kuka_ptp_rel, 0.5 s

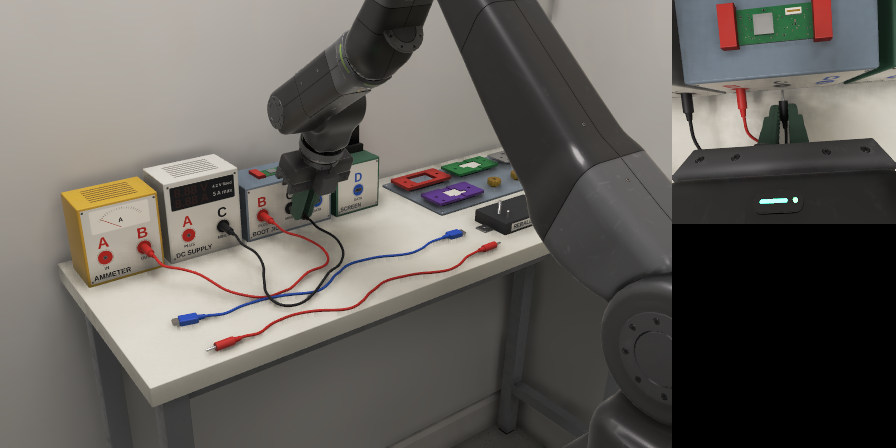R joints 0 58 64 1 33 -1, 774 -68 52, 43 1 -90, 1 -100 0, 11. Torso joints 456. Camera -175 514 535, 75 -51 -42, -57 -82 0

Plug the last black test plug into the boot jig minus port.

PTP_REL {A1 -0.02, A2 1.30, A3 -2.83, A4 -0.05, A5 1.55, A6 0.07}
GRIP(0.4)
